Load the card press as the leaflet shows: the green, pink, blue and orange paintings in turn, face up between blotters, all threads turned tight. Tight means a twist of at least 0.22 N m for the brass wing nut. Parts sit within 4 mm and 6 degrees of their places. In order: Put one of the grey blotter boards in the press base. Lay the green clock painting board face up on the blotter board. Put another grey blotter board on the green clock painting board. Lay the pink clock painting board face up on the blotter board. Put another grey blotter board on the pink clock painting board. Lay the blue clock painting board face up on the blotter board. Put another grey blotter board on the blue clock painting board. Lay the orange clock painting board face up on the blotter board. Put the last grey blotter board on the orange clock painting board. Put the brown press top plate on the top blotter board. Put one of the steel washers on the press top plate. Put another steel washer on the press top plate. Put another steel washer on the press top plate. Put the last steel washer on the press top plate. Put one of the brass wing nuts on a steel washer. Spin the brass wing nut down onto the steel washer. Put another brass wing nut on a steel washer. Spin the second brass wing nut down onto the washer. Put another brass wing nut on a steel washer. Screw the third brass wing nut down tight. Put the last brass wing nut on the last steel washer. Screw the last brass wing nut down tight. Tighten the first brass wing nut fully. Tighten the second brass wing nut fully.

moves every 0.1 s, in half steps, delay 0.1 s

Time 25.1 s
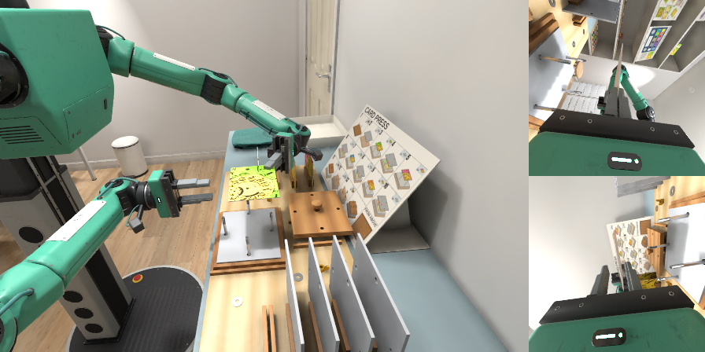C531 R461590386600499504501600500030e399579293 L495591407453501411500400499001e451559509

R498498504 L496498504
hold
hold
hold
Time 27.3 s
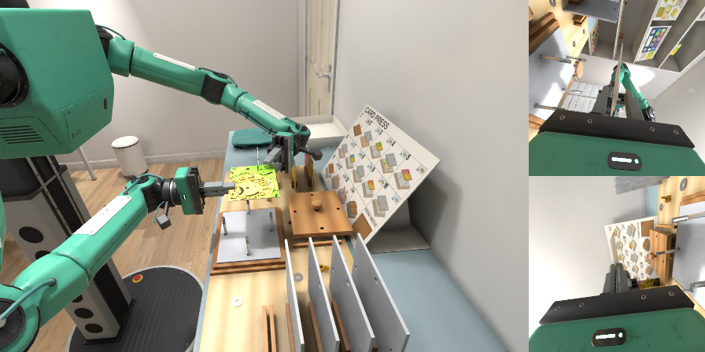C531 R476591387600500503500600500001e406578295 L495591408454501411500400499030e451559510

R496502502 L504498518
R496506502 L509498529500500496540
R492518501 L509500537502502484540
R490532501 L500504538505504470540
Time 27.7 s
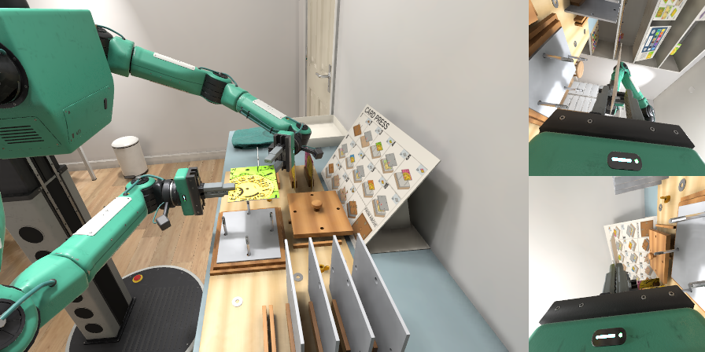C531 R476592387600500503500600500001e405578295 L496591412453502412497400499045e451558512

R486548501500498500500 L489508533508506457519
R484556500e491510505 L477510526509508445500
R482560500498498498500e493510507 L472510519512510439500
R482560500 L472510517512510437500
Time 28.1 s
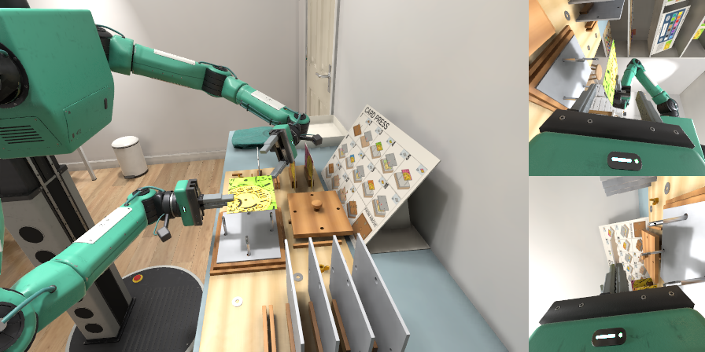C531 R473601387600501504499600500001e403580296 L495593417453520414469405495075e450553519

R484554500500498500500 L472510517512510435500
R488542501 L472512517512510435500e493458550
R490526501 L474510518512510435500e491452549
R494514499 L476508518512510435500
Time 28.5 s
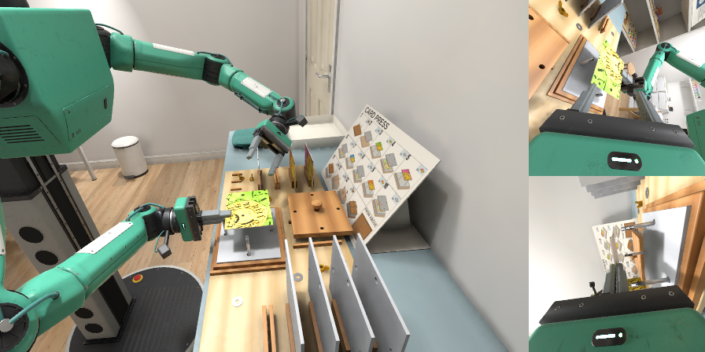C531 R471612387600500505500600500001e401583298 L489595421463547420429430491075e449544531

L478508518512508435500
L478506516512508437500
R498498502 L481504514509508443500
L483504512509508451500
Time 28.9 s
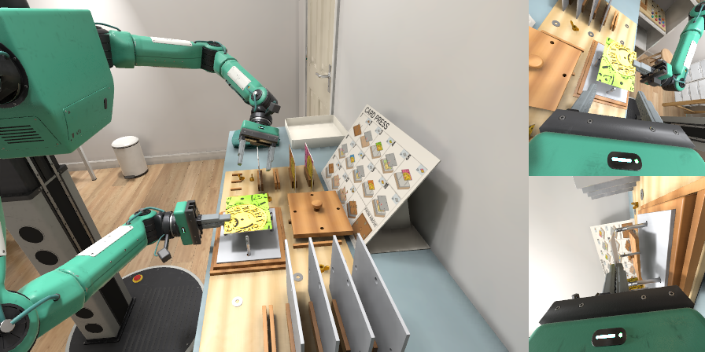C531 R470614387600500506500600500001e400584298 L485598424486567427404471492075e446534540

L487504511507506465500
L491500507504504476500
hold
hold
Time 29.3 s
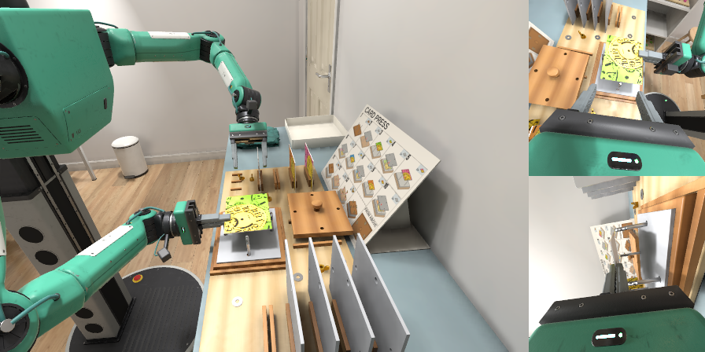C531 R470614387600500506500600500001e400584298 L482598426503572430400501496075e445526544

hold
L496498500
hold
R498498500
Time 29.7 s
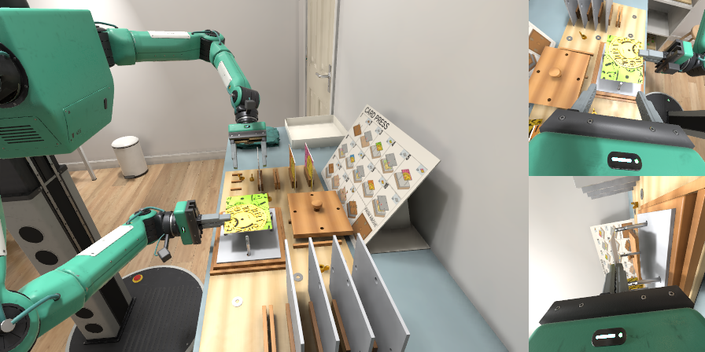C531 R470614387600500506500600500001e400584298 L482598426503572431400500496075e445526544

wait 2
R498500498
hold
R496506498
R496512498
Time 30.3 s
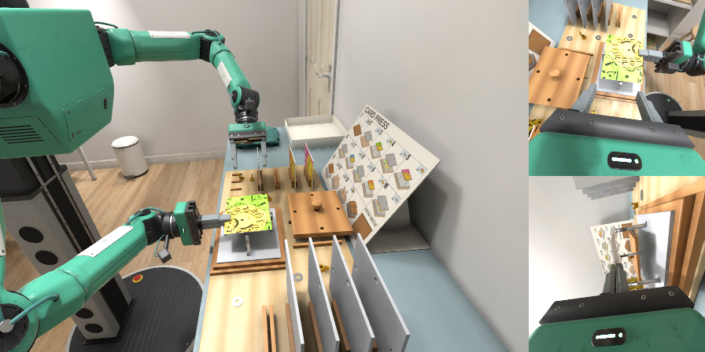C531 R470615386600500506500600500001e400584298 L482598426503572431400500496075e445526544

R496520498
R496524500500502502500
R498530500500502504500
R498532502499500508500
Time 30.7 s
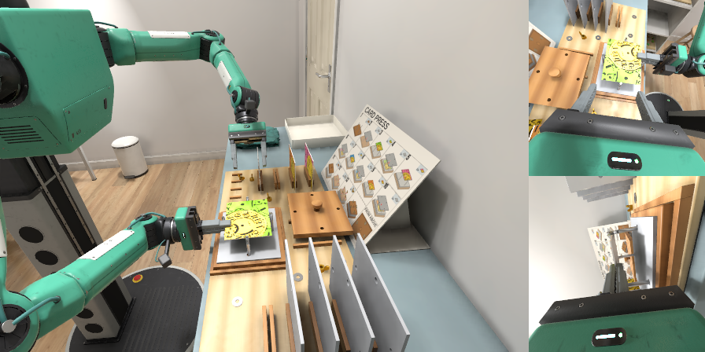C531 R470620386600501505499600500001e399585299 L482598426503572431400500496075e445526544

R498530500499500514500e506498501
R498524500500500518500
R500516500500500516500
R498512500499500512500
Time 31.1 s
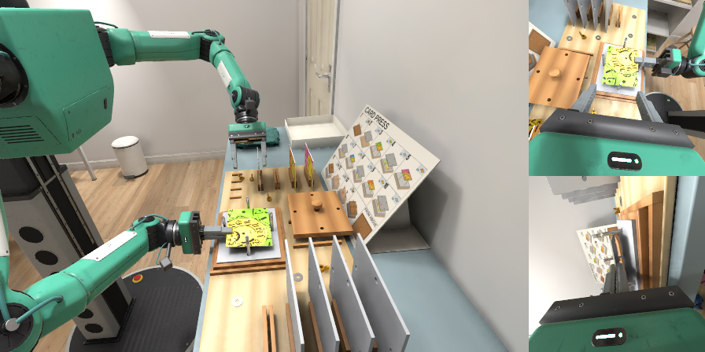C531 R470626386599511505489599500001e400585299 L482598426503572431400500496075e445526544

hold
R498500500500500502512 L498498500
hold
hold
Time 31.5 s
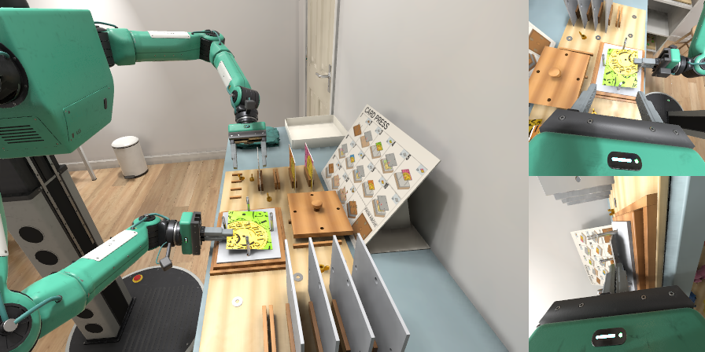C531 R470627386599515505485599499013e400585299 L482598426503572431400500496075e445526544

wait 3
R494498501
R486498501
R476496500
R468492499
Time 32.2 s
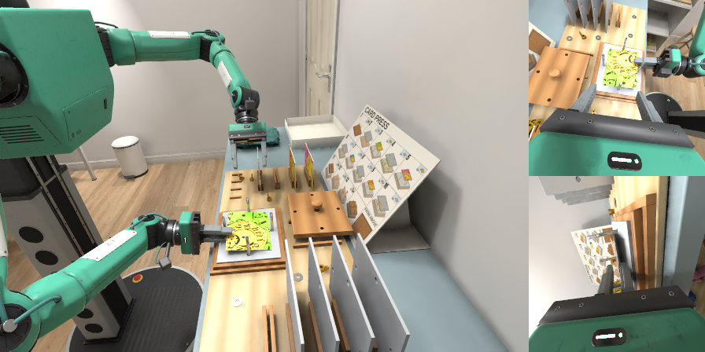C531 R468627386599515505485599499013e399585298 L482598426503572431400500496075e445526544

R464482499500500498500
R470460499500500496500
R480438498500500496519e504484484
R503424490500500502500e514470477 Le504494496
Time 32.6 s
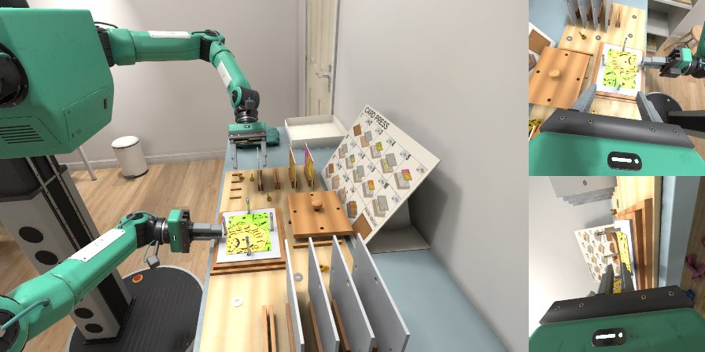C531 R462623385599514505486599499013e396584297 L482598426503572431400500496075e445526544

R526424480499502508500e519460472
R547436466498502518500e522444464
R560454456498500526500e524432458
R567464448499500532500e524424456
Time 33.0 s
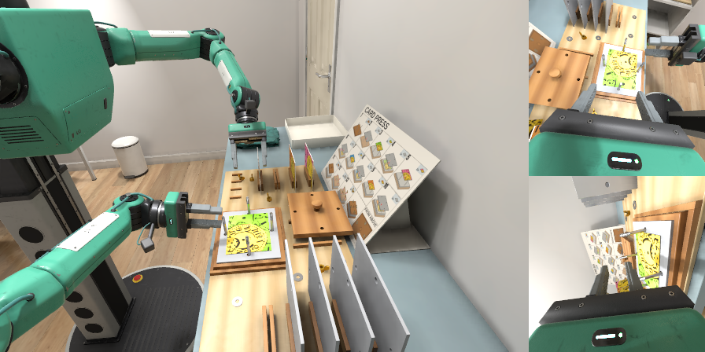C531 R467608381598520504480598499032e400576291 L482598426503572431400500496075e446525543

R566468444499500534500e522420458
R562468442499500534500
R560468441499500536500
R556464443499500536500
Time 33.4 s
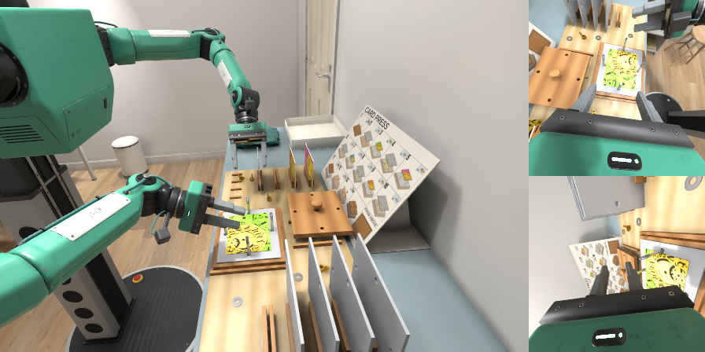C531 R483601368589546503454589498032e404555280 L482598426503572431400500496075e446525543

R552462443499498536500
R548460442499500536500
R544456442499500536500
R542456442499500536500
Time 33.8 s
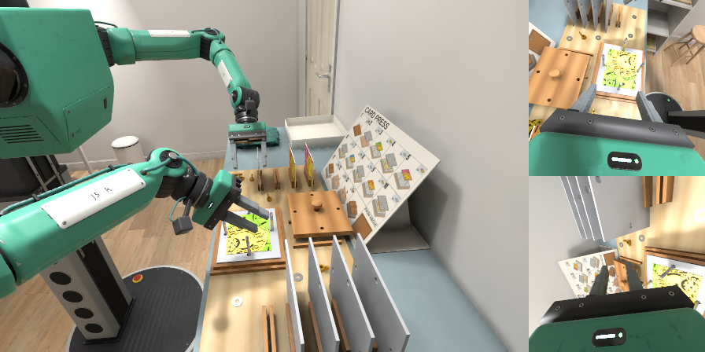C531 R493594357576565503435576497032e406544276 L482598426503572431400500496075e446525543

R538458441498500538500
R530470435498500540500
R521484430498500544500
R513504423497500550500
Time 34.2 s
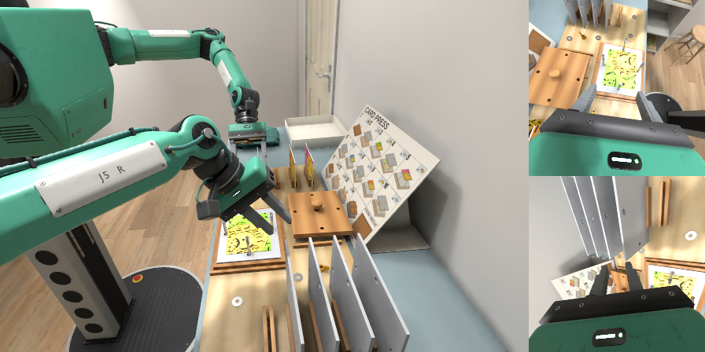C531 R501586344556583502417556496032e408535274 L482598426503572431400500496075e446525543

R510518419497500554500
R506526418497502554500
R503524426497502548500
R499516444496500538500
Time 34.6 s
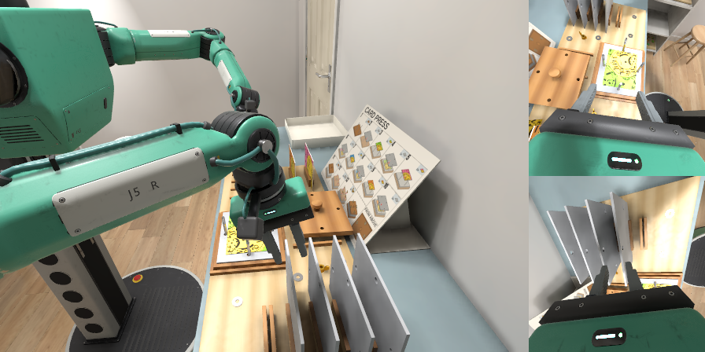C531 R504590324517599501401517497032e415533278 L482598426503572431400500496075e446525543

R498510462498500526500
R498504480499500514500
R499500494
R498498500498500500500
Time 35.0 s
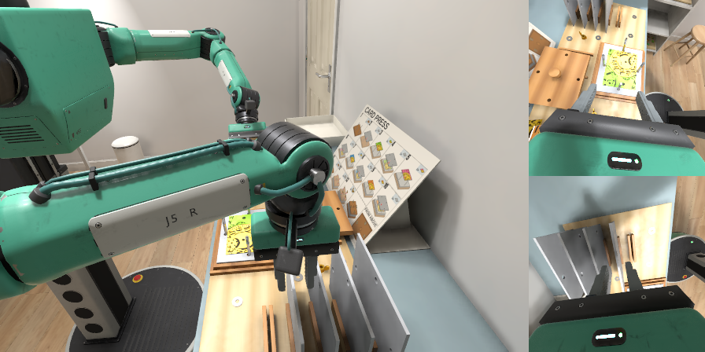C531 R504592317500600500400500496032e419534280 L482598426503572431400500496075e446525543

hold
hold
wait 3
R498496504
hold
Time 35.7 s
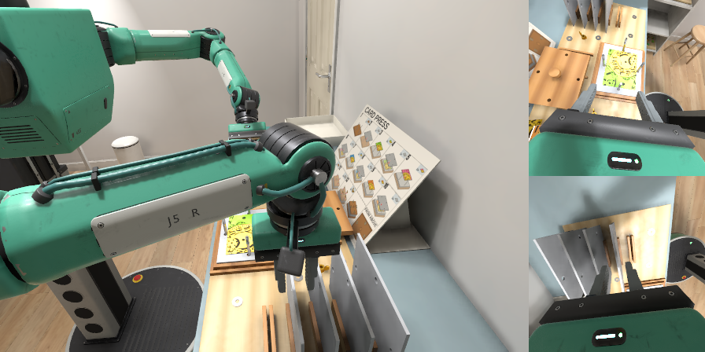C531 R504592317500600500400500496032e419534280 L482598426503572431400500496075e446525543

hold
hold
R498504502e506496503
R498514502
R496526502
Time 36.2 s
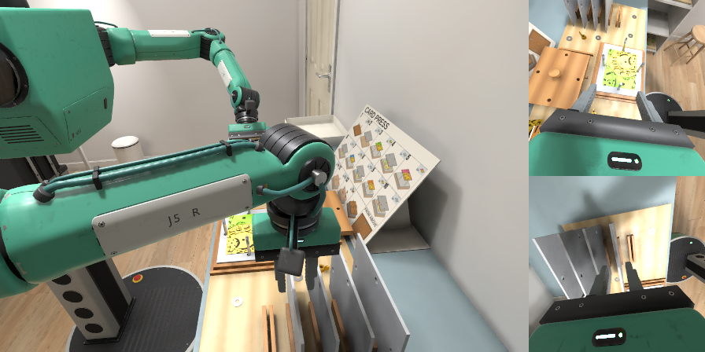C531 R504593317500600500400500496032e419533280 L482598426503572431400500496075e446525543

R496538504
R496540504500502500500
R496536502
R498522502
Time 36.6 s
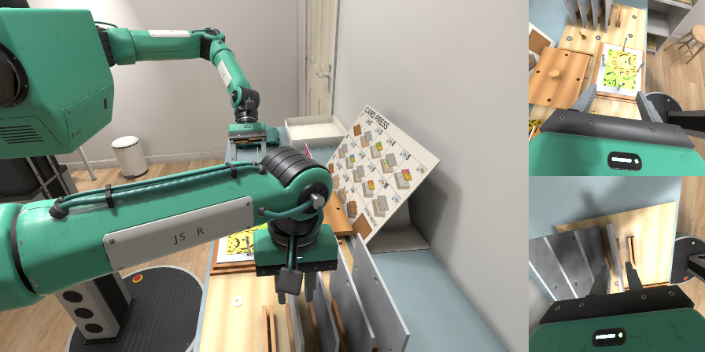C531 R504602317500600500400500497032e419536281 L482598426503572431400500496075e446525543

R498510502500500498468
hold
hold
hold
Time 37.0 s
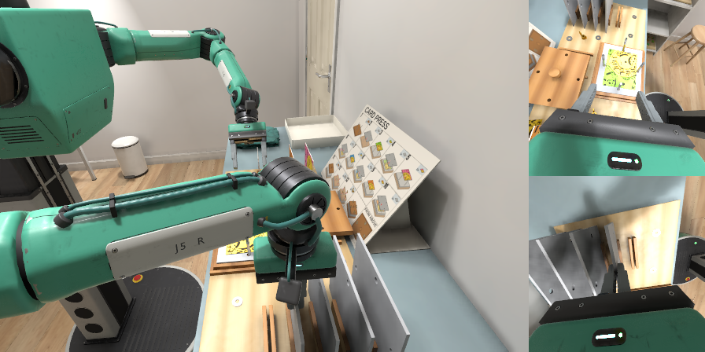C531 R504603317501600500400501497004e419537281 L482598426503572431400500496075e446525543

R498490502
R498452504
R497412508
R491402527500500496500
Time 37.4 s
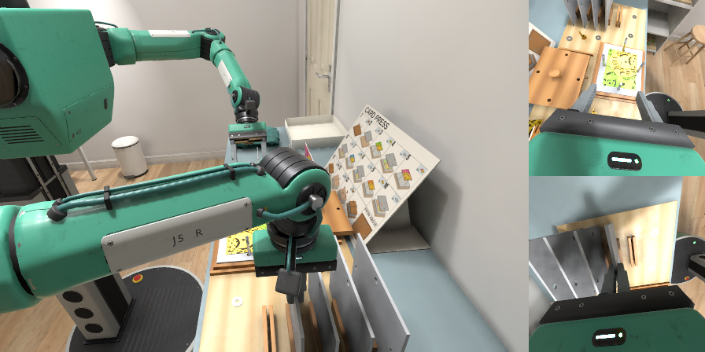C531 R504595318501600500400501497004e419534280 L482598426503572431400500496075e446525543

R487418551501500492500
R480442584499500488500e514484505
R475460612500500484500
R470476630502500482500
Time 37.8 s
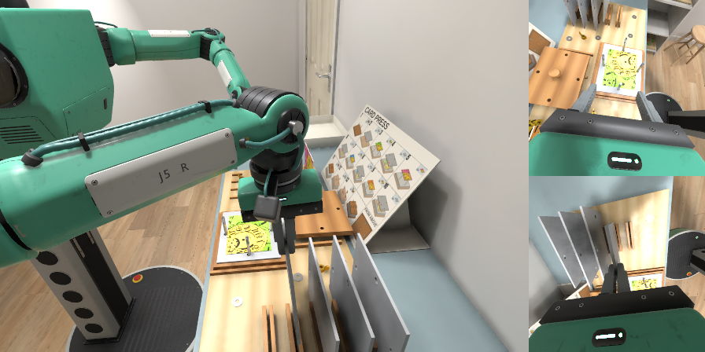C531 R501582330508600499400508497004e419531280 L482598426503572431400500496075e446525544

R467482635502500480500
R469486632502498476500
R476490620503498472500
R487500597501500464500
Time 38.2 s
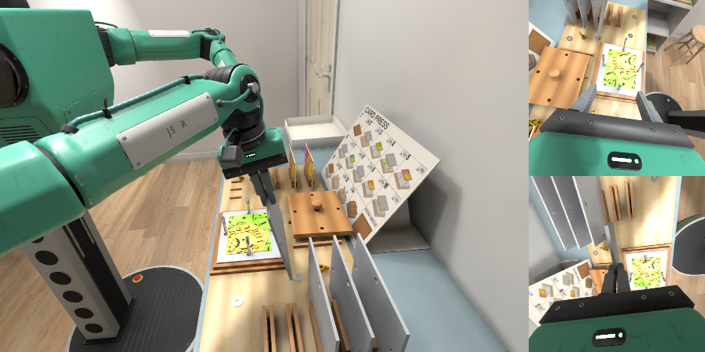C531 R496579358524597500403524497004e425533284 L482598426503572431400500496075e446525543

R497508576502500456500
R509516557503500450500
R516522544503498446500
R516532538503498444500e489546507
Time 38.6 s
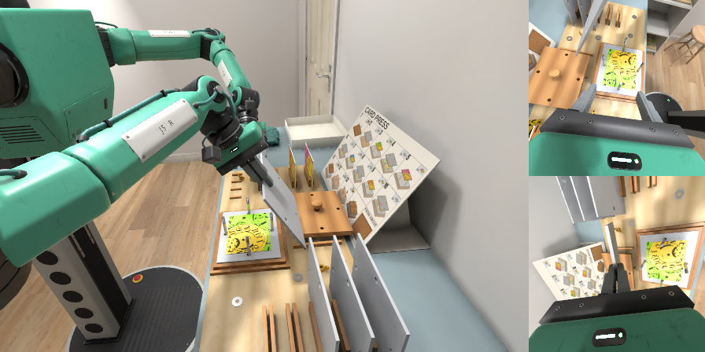C531 R497582374558581501419558497004e428541288 L482598426503572431400500496075e446525543

R509540533504498442500e485556511
R483548531502500442500e475570510
R449554527502500442500e461582510
R418558522502500442500e447588509
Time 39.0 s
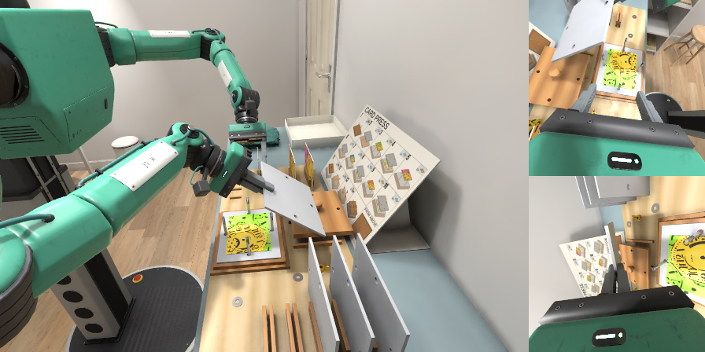C531 R494592380586550503450586498004e423555290 L483598426503572431400500496075e446525543

R396564518501500444500e439592512
R392566516501500448500e440588518
R402564515501500452500e449578525
R422556513502500462500e463562527
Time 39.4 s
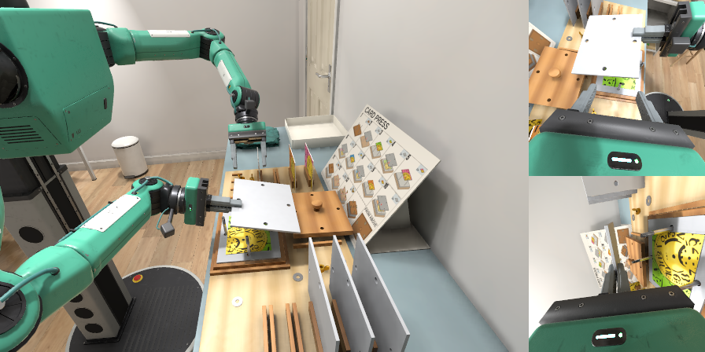C531 R473606384599515504485599499004e410573294 L482598426503572431400500496075e446525543

R447546511501500472500
R471532507500500482500
R485518505
R494508501500500498500
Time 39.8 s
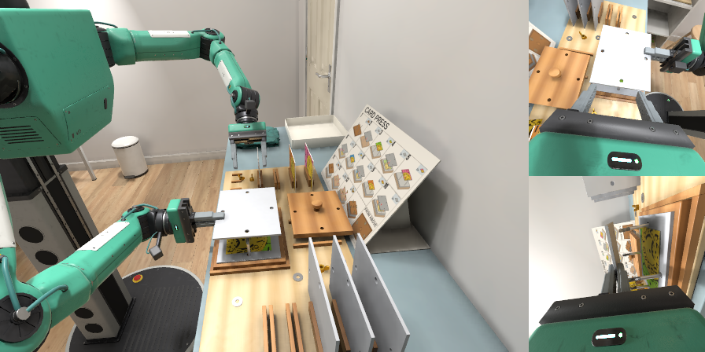C531 R466613386600501504499600500004e407580297 L482598426503572431400500496075e446525543

R498504500
hold
hold
R498498502500500498500
hold
